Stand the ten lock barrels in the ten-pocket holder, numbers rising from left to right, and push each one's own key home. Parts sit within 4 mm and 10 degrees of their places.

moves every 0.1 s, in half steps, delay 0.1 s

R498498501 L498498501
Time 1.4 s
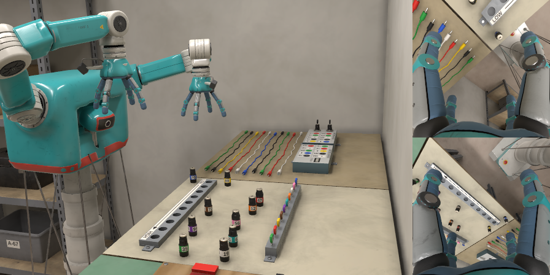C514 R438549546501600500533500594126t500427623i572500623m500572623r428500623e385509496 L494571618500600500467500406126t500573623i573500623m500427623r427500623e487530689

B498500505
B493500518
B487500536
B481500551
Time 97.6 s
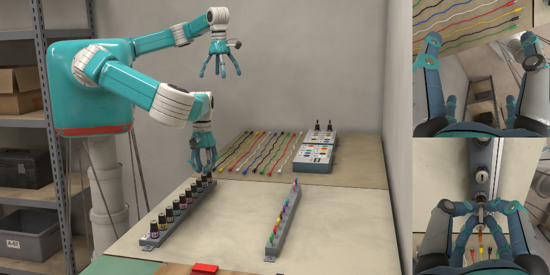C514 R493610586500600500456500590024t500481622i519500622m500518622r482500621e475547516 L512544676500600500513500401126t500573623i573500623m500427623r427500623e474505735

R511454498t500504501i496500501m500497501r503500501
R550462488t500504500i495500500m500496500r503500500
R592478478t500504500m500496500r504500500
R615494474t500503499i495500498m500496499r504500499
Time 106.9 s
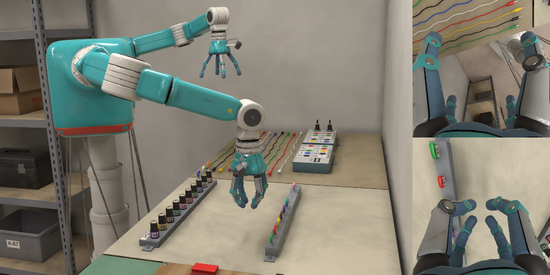C514 R522606497499600501456499590024t500481623i518500623m500518623r482500623e453527495 L512544676500600500513500401126t500573623i573500623m500427623r427500623e474505735

R536510413
R526520438
R514518464
R505508485
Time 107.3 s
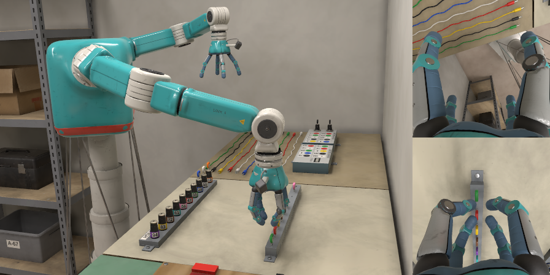C514 R529609479499600501456499590024t500481623i518500623m500518623r482500623e464536503 L512544676500600500513500401126t500573623i573500623m500427623r427500623e474505735

hold
R497496500499500498500
hold
hold
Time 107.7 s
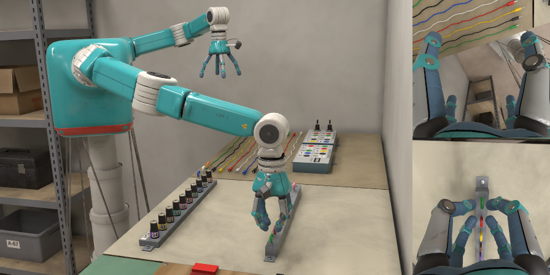C514 R530611477499600500456500590024t500481623i518500623m500518623r482500623e466538505 L512544676500600500513500401126t500573623i573500623m500427623r427500623e474505735

R499500498
R497512500
R497524500t500504500i496500500m500496500r504500500
R497530500i495500500m500495500r505500500
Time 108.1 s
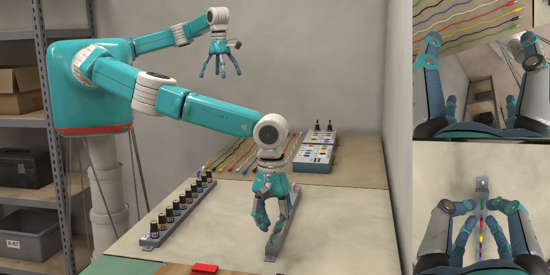C514 R530612477500600500456500590024t500481623i518500623m500518623r482500623e466538505 L512544676500600500513500401126t500573623i573500623m500427623r427500623e474505735

R498530501t500505500i495500500m500495500r505500500
R497516500t500505500i495500500m500495500r505500500
R499504498t500503499i495500498m500495498r505500498
Rt500510495i484500492m500485492r515500492
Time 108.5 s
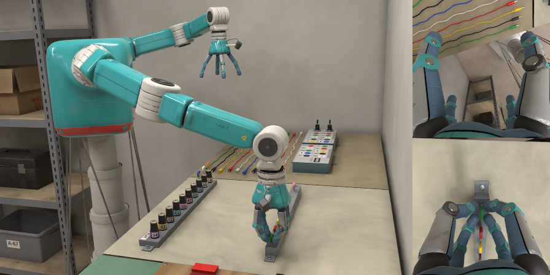C514 R530618477499600500456500590013t500487623i513500623m500513623r487500623e467542507 L512544676500600500513500401126t500573623i573500623m500427623r427500623e474505735

Rt500511494i483500490m500483490r517500490
R498492501t500510494
R498472501
R497448503t500509495m500486492
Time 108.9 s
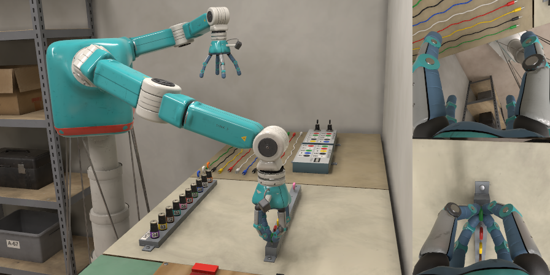C514 R530618477500600500456500590006t500490622i509500622m500510622r490500622e468542507 L512544676500600500513500401126t500573623i573500623m500427623r427500623e474505735

R487424519e461442457
R477412538e445424452
R463430564e438432456
R452462589
